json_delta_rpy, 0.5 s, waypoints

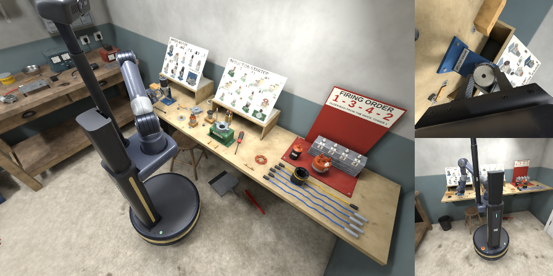R 431 388 933, 94 24 -25, 1 71 70, 48. Base. Camera -322 -718 1771, 53 43 -73, 63 -77 0

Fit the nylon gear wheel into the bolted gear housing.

{"arm": {"position": {"x": 4.5, "y": 0.4, "z": 0.6}, "rotation": {"roll": 0.3, "pitch": -0.6, "yaw": -0.7}, "grip": 0.35}, "base": {"forward": 0.8, "left": 0.1, "turn_left": -0.1}}
